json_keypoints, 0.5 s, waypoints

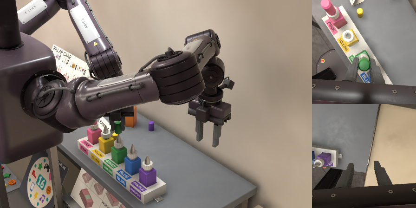R 465 -323 247, 0 0 -100, 23 -97 0, 42. L 382 8 171, 20 26 -95, 79 -62 0, 22. Base. Camera -328 -1072 920, 56 69 -46, 78 -63 0
{"right": {"points": [465.7, -322.7, 367.1, 458.2, -292.6, 247.1, 472.7, -353.0, 247.1]}, "left": {"points": [358.2, -22.9, 284.4, 398.7, -5.0, 170.9, 365.4, 21.1, 171.1]}, "base": [0.0, 0.0, 0.000]}

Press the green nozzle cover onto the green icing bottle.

{"right": {"points": [465.7, -322.1, 367.3, 458.6, -292.0, 247.3, 472.9, -352.5, 247.3]}, "left": {"points": [357.7, -22.8, 252.4, 396.0, -3.0, 139.0, 368.0, 19.1, 139.0]}, "base": [-0.4, 0.5, 0.001]}
